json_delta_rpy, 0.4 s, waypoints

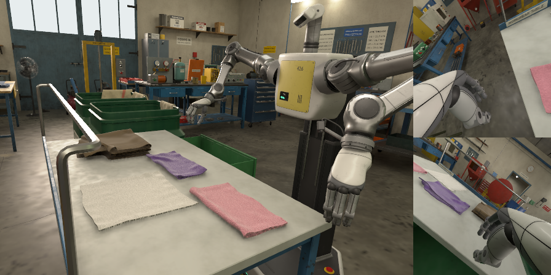R 430 -397 918, 25 6 -97, 93 24 26, 33, tips 15 26 134, 25 75 135, 7 76 135, -11 76 131. L 474 590 922, -14 -10 -98, -81 -55 17, 31, tips 15 -27 134, 25 -74 136, 7 -75 136, -11 -75 132. Base. Camera 977 976 1236, -40 -88 -26, -92 40 4

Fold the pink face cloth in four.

{"right": {"position": {"x": 76.9, "y": 73.4, "z": 18.1}, "rotation": {"roll": -1.8, "pitch": 7.2, "yaw": 11.1}, "grip": 0.36, "thumb": {"thumb_x": 0.0, "thumb_y": -2.2, "thumb_z": 0.0}, "index": {"index_x": 0.0, "index_y": 2.2, "index_z": 0.0}, "middle": {"middle_x": 0.0, "middle_y": 2.8, "middle_z": 0.0}, "ring": {"ring_x": 0.0, "ring_y": 2.2, "ring_z": 0.0}}, "left": {"position": {"x": 0.0, "y": -0.2, "z": 0.1}, "thumb": {"thumb_x": 0.0, "thumb_y": 0.1, "thumb_z": 0.0}, "index": {"index_x": 0.0, "index_y": -0.2, "index_z": 0.0}, "middle": {"middle_x": 0.0, "middle_y": 0.6, "middle_z": 0.2}, "ring": {"ring_x": 0.0, "ring_y": -0.1, "ring_z": 0.0}}, "base": {"forward": 0.0, "left": -0.1, "turn_left": 0.0}}
